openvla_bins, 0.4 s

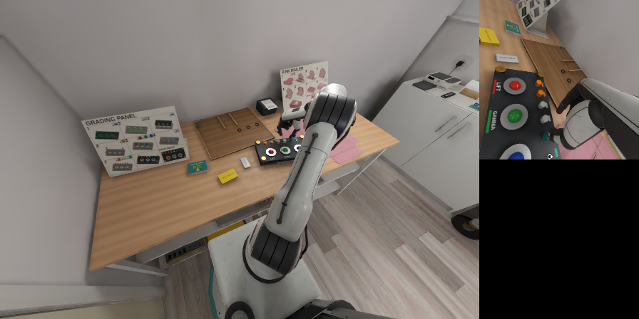R 280 -150 961, 3 64 76, -86 -37 34, 22, tips 21 36 177, 22 98 178, 9 62 105, -14 57 94, -31 56 85. Base. Camera 731, 0 -63 -78

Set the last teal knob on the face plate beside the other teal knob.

83 101 116 127 132 130 46 129 128 128 128 128 128 128 128 128 128 128 128 128 128 128 128 128 128
